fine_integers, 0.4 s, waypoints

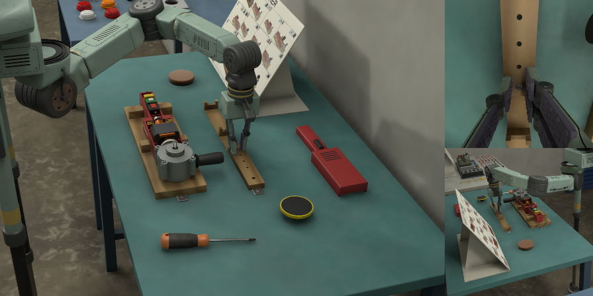R 673 -136 34, 0 0 -100, -100 0 0, 16. Base. Camera 178 -1494 974, 26 79 -55, 95 -30 3
67327,-13631,3380,-22169,22253,5,1581,0,0,0

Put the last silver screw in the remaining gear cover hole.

67271,-13633,3227,-22169,22253,7,0,-4,0,0
